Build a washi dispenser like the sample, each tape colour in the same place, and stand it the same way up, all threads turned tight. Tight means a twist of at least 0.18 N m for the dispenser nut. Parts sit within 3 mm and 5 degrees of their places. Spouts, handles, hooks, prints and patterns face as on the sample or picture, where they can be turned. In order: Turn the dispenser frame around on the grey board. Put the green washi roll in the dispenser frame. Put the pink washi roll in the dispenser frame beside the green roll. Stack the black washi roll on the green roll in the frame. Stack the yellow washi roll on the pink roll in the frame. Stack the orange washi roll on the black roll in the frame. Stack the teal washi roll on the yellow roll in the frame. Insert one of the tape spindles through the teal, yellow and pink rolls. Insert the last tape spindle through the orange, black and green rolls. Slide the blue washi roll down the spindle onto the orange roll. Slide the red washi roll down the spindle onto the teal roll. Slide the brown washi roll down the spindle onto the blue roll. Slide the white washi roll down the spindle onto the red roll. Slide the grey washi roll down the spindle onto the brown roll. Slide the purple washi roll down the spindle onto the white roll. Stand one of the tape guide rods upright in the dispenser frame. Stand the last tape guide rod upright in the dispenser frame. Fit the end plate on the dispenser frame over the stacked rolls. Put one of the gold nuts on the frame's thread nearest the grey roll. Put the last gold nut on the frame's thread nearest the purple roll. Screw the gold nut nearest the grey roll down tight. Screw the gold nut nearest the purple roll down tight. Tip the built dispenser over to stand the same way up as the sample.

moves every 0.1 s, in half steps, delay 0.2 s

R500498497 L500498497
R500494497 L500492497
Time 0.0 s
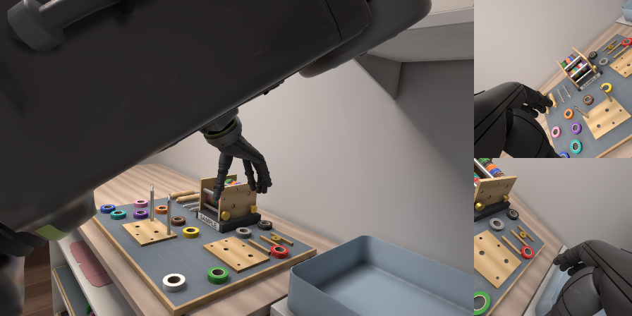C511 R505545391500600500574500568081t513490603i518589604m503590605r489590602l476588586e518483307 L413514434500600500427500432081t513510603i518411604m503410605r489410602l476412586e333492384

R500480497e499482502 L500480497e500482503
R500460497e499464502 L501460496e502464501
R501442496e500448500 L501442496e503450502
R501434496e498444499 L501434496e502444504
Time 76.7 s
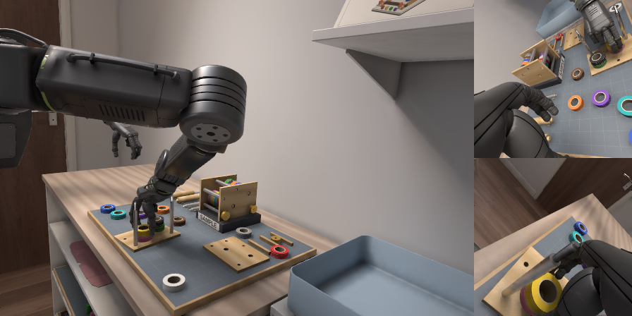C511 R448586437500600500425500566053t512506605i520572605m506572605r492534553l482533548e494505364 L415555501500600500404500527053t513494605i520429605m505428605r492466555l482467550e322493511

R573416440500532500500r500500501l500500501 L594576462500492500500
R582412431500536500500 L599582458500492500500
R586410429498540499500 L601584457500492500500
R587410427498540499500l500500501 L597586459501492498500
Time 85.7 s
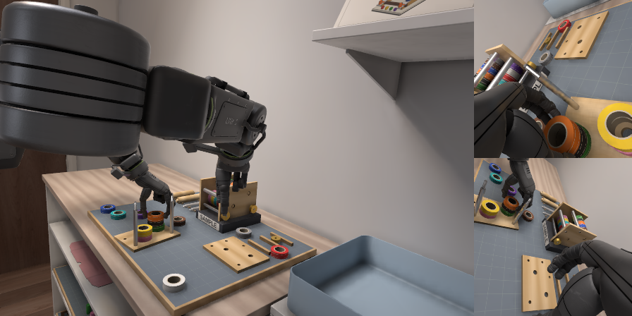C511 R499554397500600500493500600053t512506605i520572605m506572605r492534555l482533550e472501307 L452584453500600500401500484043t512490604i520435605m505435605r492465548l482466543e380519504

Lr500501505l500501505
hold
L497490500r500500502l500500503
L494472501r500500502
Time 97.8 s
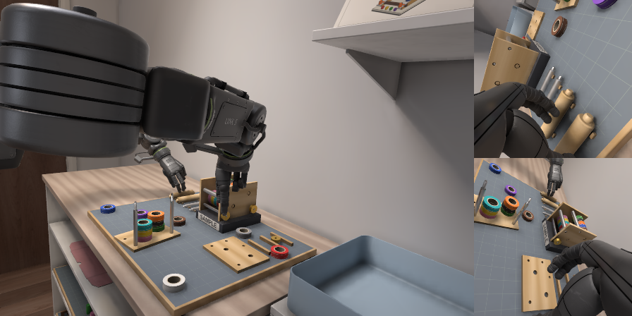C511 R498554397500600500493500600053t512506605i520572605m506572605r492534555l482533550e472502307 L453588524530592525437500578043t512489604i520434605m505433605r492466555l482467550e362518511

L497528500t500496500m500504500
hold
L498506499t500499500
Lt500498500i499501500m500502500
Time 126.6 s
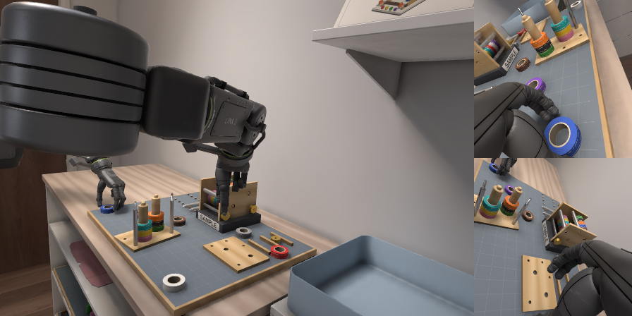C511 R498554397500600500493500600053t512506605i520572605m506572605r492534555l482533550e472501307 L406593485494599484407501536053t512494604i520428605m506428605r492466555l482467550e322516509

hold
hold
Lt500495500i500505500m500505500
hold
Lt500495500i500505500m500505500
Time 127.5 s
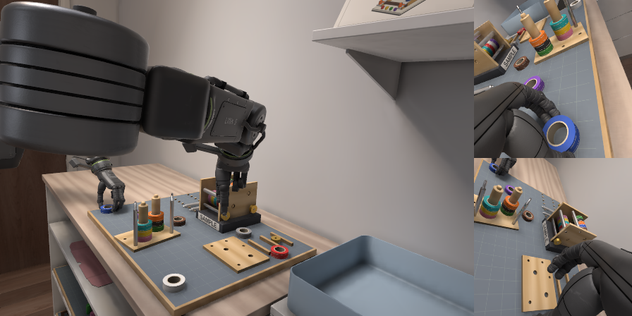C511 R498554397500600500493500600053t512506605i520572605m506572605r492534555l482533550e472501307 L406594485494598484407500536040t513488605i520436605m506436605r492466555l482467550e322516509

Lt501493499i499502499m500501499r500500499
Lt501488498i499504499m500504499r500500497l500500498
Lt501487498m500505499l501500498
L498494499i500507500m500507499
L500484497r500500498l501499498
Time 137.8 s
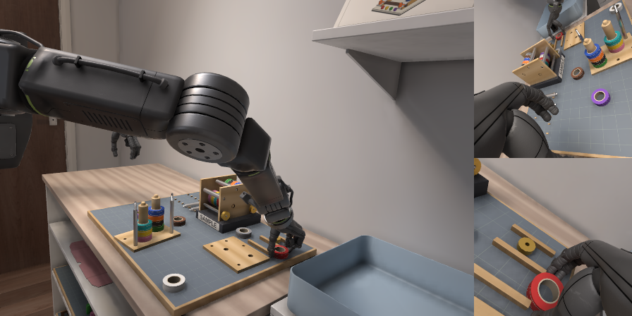C511 R534594428489598514578500563042t513512605i520567605m506567605r492534555l482533550e493509351 L413554502500600500404500527053t512494604i520428605m506428605r492466556l482467550e317504509

Rt500503500i500496500m500498500
Rt500507499i500494500m499496499r500500499l501500498
Rt501511498i500493499m499494498r500500498
R496498499t501511498
R496488499500498500500t501512498i499493499m500493498r500500498l500500498
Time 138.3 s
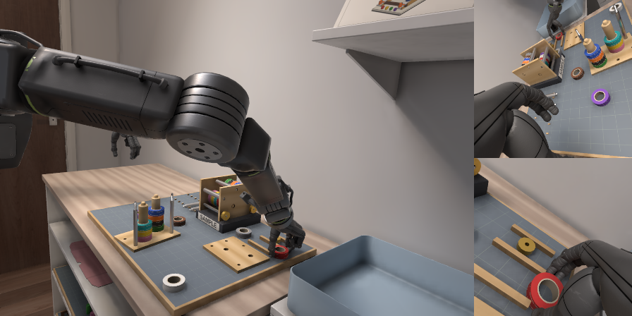C511 R534594428489598514578500563039t513514605i520566605m505565606r492534554l482533549e493509351 L413554502500600500404500527053t512494604i520428605m506428605r492466556l482467550e317504509

R490474500500496500500r500500498
R474454501500490500500t500512498r500500498l500500498
R456436503500482500500t500510499i500494500m500494499r500500498l501500498
R430418504500470500500i500493499m500491498r500500498e499452464
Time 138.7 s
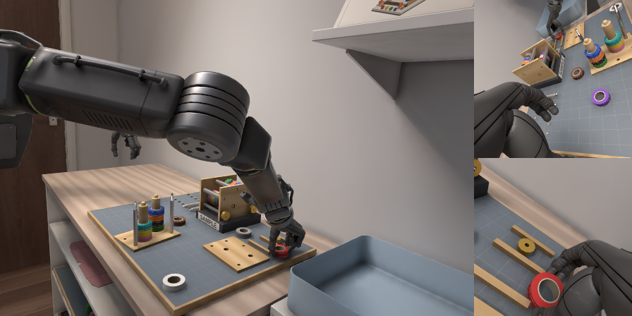C511 R534592428489598513577500563038t512515604i520566605m505565605r492534552l482533547e493508350 L413554502500600500404500527053t512494604i520428605m506428605r492466556l482467550e317504509

R410406504500460500500t502508498r500500498l500500498
R399402506500456500500t501506498i500495499m500489498r500500498
R398398508499454502500t501505499i500496500m500495500r500501498
R421420507499462502500t500504500i500496500m500497501l500501499
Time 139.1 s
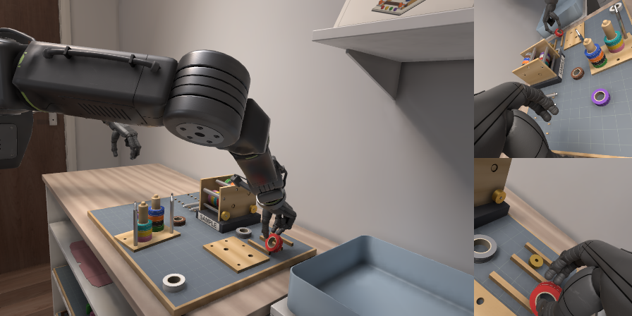C511 R524579429488599512566499575021t513525603i520559604m505558603r492534549l482534545e492500343 L413554502500600500404500527053t512494604i520428605m506428605r492466556l482467550e317504509

R449450505t499496502i500499501m500500502r500500507l500499506
Rt499497503i500498501m500498502
Rt499499502i500497501m500497501
Rt500503501i500495500m500495500
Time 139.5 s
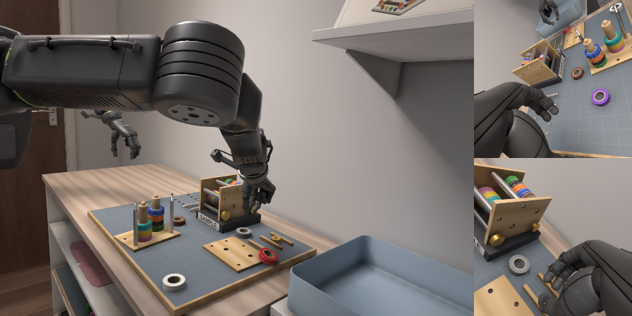C511 R513568430486599509552500586016t513527603i520556605m505555605r492534552l482533547e491497339 L413554502500600500404500527053t512494604i520428605m506428605r492466556l482467550e317504509

Rt500506500i500494500m500494500
Rt500506500i500494500m500495500
Rt500506500i500495500m500495500
R500500497t500497500i500502500m500503500
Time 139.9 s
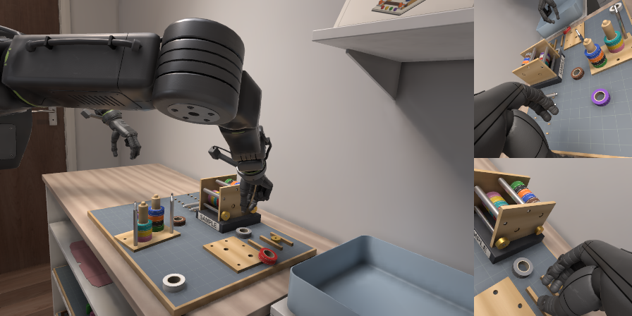C511 R512567431485599508551500586007t513530605i520550606m505549606r492534555l482532550e491496339 L413554502500600500404500527053t512494604i520428605m506428605r492466556l482467550e317504509

R505500494500504503500t500490500i500509500m500510500
R511500488503508507500t500484500i500515500m500515500
R524500480502518514500t500482500i500518500m500517500
R536506471504524522500t500483500i500516500m500516500
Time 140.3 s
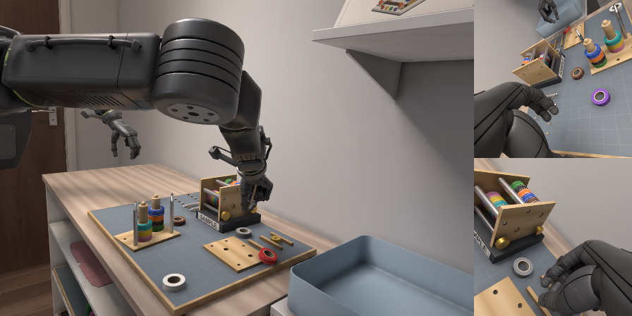C511 R512567430485598509551500586014t513526605i520553606m505553605r492534555l482532550e490497338 L413554502500600500404500527053t512494604i520428605m506428605r492466556l482467550e317504509

R547524462504532528500
R551546458504534532500
R553568457504536532500
R549582459503534530500
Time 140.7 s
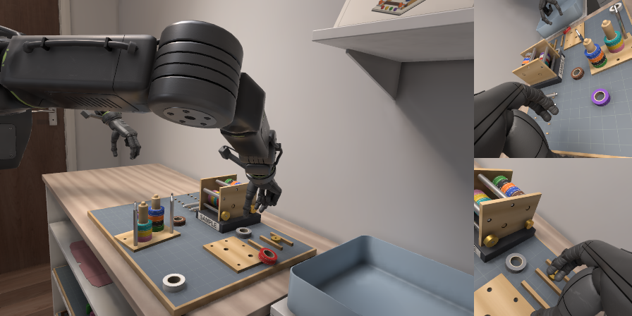C511 R518569426474596513562506578050t513508605i520571606m505571606r492534555l482532550e490499337 L413554502500600500404500527053t512494604i520428605m506428605r492466556l482467550e317504509

R539576467504528522500
R528558476503520517500
R516534485
hold
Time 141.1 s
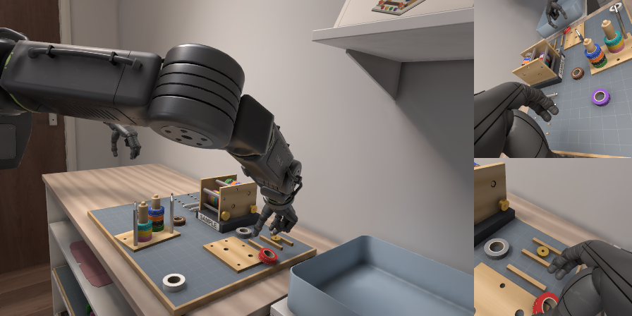C511 R525581420462590521573515567052t513507605i520571606m505572605r492534555l482532550e490505338 L413554502500600500404500527053t512494604i520428605m506428605r492466556l482467550e317504509

hold
hold
hold
R500508497
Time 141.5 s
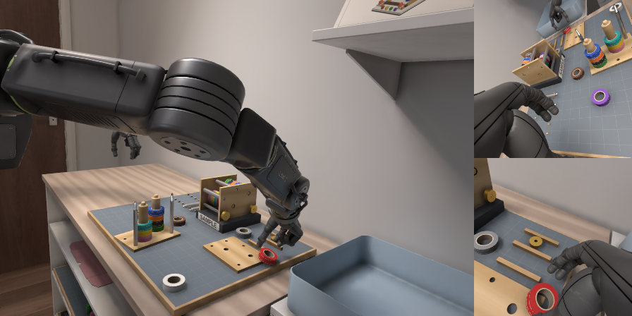C511 R527584419460589522575517564052t513507605i520571606m505572605r492534555l482532550e490507339 L413554502500600500404500527053t512494604i520428605m506428605r492466556l482467550e317504509

R501516498
R500530497502502501500
R498538499
R496534499e503512517
R494524501500500500500e502506514
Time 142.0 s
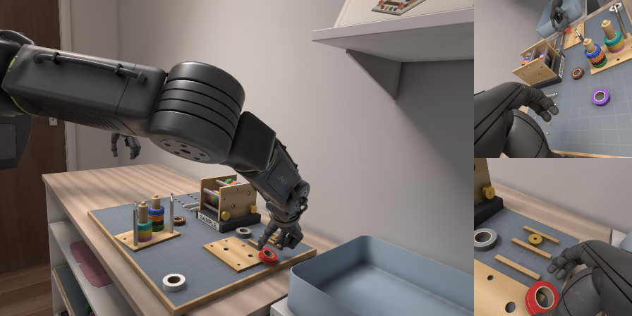C511 R527587419460589523575517564052t513507605i520571606m505572605r492534555l482532550e490509340 L413554502500600500404500527053t512494604i520428605m506428605r492466556l482467550e317504509

hold
hold
hold
hold
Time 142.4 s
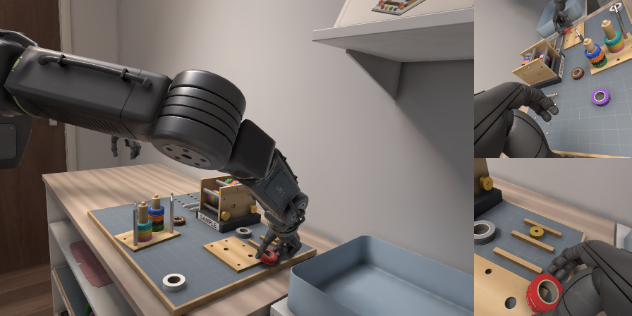C511 R526591419460589523575517564052t513507605i520571606m505572605r492534555l482532550e491510341 L413554502500600500404500527053t512494604i520428605m506428605r492466556l482467550e317504509

Rt500503500i500496500m500495500
hold
Rm500495500
Rt500503500i500495500m500495500
Ri500495500m500495500
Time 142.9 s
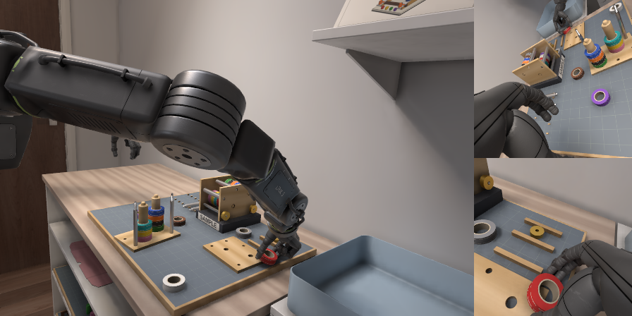C511 R526591419460589523575517564046t513509605i520568606m505567606r492534555l482532550e491510341 L413554502500600500404500527053t512494604i520428605m506428605r492466556l482467550e317504509

Rt500503500i500495500m500494500
Rt500504500i500494500m500497500
Rt500499500i500494500m500500499
Rt500503499i500498499m500498499
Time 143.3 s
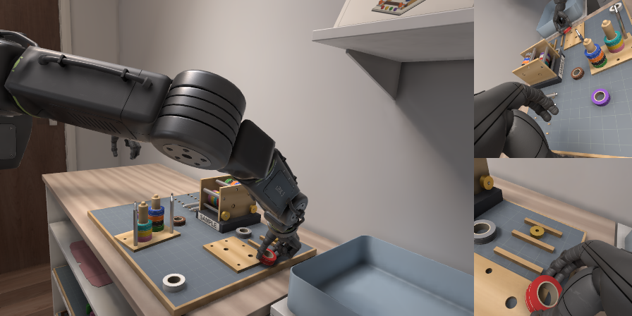C511 R526591419460589523575517564040t513510605i520563606m505563606r492534555l482532550e491510341 L413554502500600500404500527053t512494604i520428605m506428605r492466556l482467550e317504509

Rt501509499i500497499m500495499r500500499l500501499
Rt501511499r500500497l501500498
Rt501508499m500497499l501500498
R498492499t501509499i499496499m500496499l501500498
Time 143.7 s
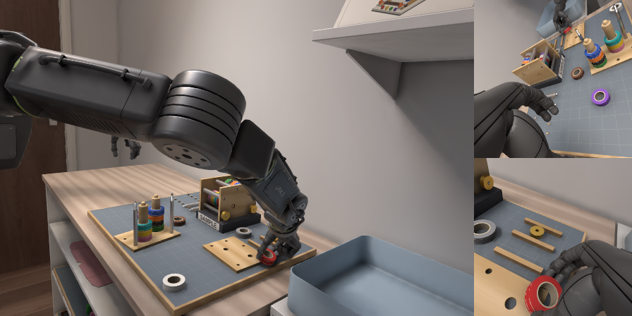C511 R526591419460589523575517564038t513511605i520562605m505562605r492534554l482533549e491510341 L413554502500600500404500527053t512494604i520428605m506428605r492466556l482467550e317504509

R496480499500498500500r500500498l500500498
R485462504501492498500r500500498l500500498
R465442507501484496500t500509499m500495499r500500498l500500498
R445420512503474492500r499500498l500501498
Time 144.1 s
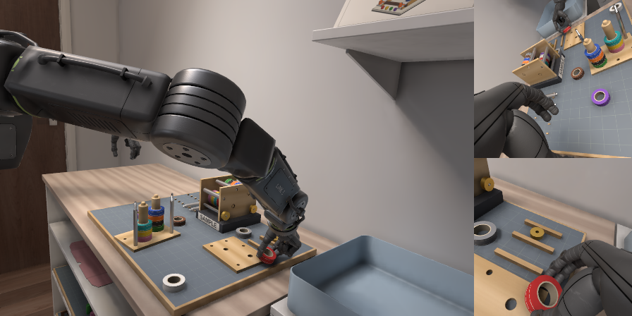C511 R526589419460589523574517565038t513511605i520562605m505562605r492534551l482533547e491508340 L413554502500600500404500527053t512494604i520428605m506428605r492466556l482467550e317504509

R424404516504464491500t500510499i500495499r499500498
R410394519504456491500t500511499m500494498r500500498l500501498
R403392521505450489500t501512498i499494499r500501498
R398406522505448489500e492470477 Le502502501
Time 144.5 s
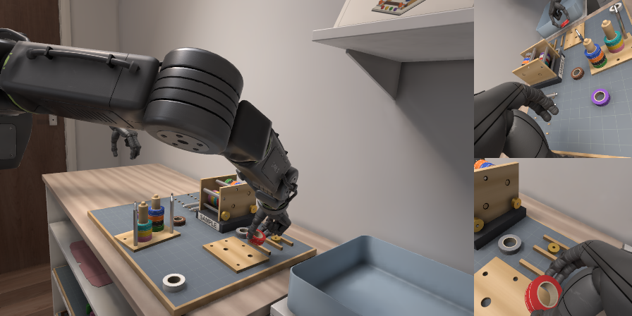C511 R516576422461590517563513576038t513511605i520562605m505562605r492534549l482534544e489503334 L413554502500600500404500527053t512494604i520428605m506428605r492466556l482467550e317504509

R396428524505448489500l500501499
R395454522503448490500
R395474522504448491500
R395488522505448489500t500512499r500501499
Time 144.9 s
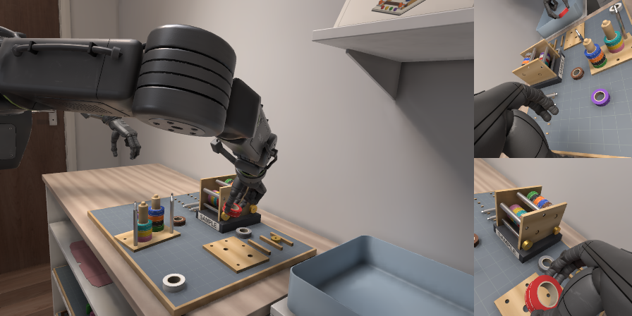C511 R500564425463593509540507591038t513511604i520562605m505561605r492535548l482535543e488499331 L413554502500600500404500527053t512494604i520428605m506428605r492466556l482467550e317504509

R395496522505448489500
R395498522505448489500
R395498522505448489500
R395498522505448489500e513492544
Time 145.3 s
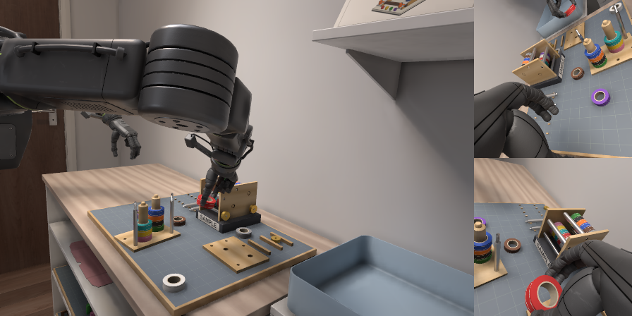C511 R484562429468595501514503599038t513511604i520562605m505561605r492536547l482535543e489499334 L413554502500600500404500527053t512494604i520428605m506428605r492466556l482467550e317504509

R396500521505450489500
R396498521505450489500
R396498521505450489500
R397498519505450489500
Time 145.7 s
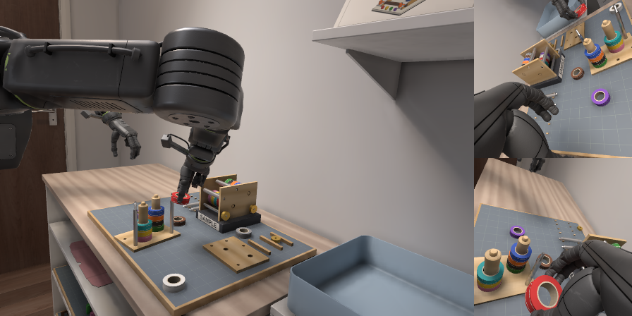C511 R468562432475597496486501599038t513511604i520562605m505561605r492536547l482535543e491498341 L413554502500600500404500527053t512494604i520428605m506428605r492466556l482467550e317504509

R400500519505450489500
R412500515504456491500
R432500512503466492500
R455498507501478496500
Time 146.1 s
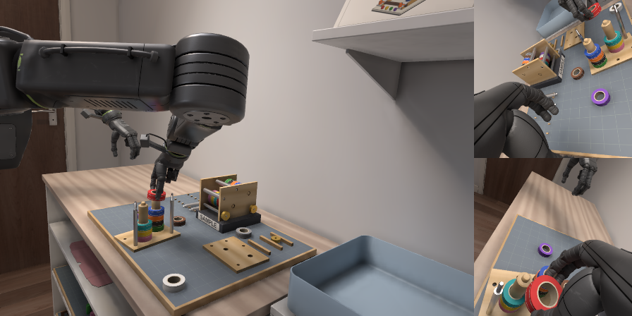C511 R453562436483598492460500591038t513511604i520562605m505561605r492536547l482535543e493498351 L413554502500600500404500527053t512494604i520428605m506428605r492466556l482467550e317504509

R476498502
hold
hold
R498500499502500501500
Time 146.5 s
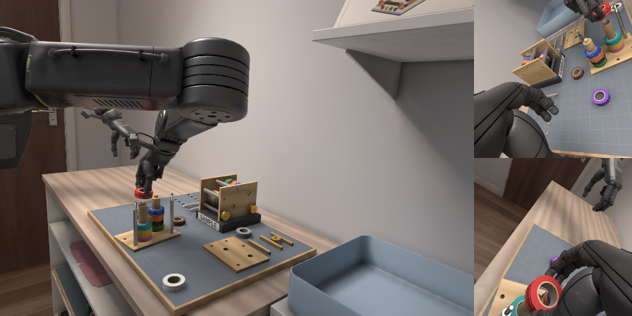C511 R447562437485599491451501587038t513511604i520562605m505561605r492536547l482535543e494498356 L413554502500600500404500527053t512494604i520428605m506428605r492466556l482467550e317504509

hold
hold
R498506499501500496500
R497514500501500491500e502490511
R497520500503500490500
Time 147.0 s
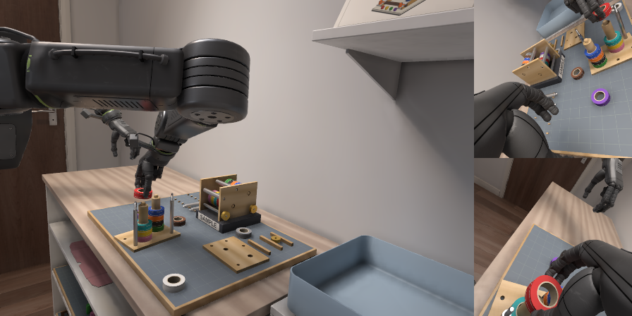C511 R447562437485598492451500587038t513511604i520562605m505561605r492536547l482535543e494498356 L413554502500600500404500527053t512494604i520428605m506428605r492466556l482467550e317504509

R494524501504500491500
R496526499503500492500
R497526498
R500526497
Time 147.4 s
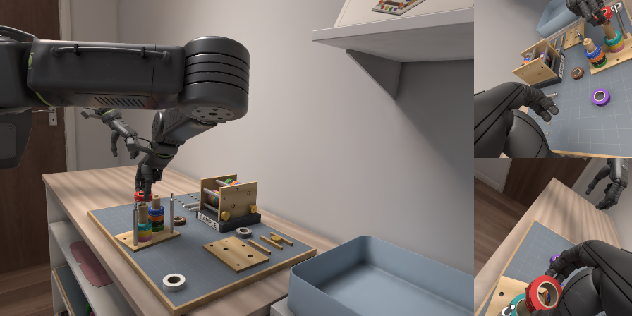C511 R447566438490599493451501587038t513511604i520562605m505561605r492536547l482535543e494498358 L413554502500600500404500527053t512494604i520428605m506428605r492466556l482467550e317504509

R500530497
R500540497
R498548499
R498548499
